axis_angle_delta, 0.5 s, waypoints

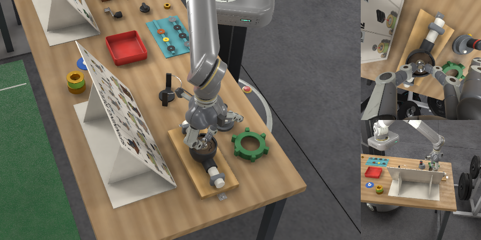R 692 4 100, -4 3 -100, -81 59 5, 17, tips 0 -22 176, 30 121 160, 0 18 178, -30 123 158. Camera 1629 29 1272, -65 -7 -76, -14 99 3

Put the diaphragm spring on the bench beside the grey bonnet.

position: -0.3 0.0 1.5; gripper: 0.1; thumb: 0.0 1.0 -0.4; index: 0.0 -1.4 1.0; middle: 0.0 -1.4 -0.6; ring: 0.0 -1.5 1.1
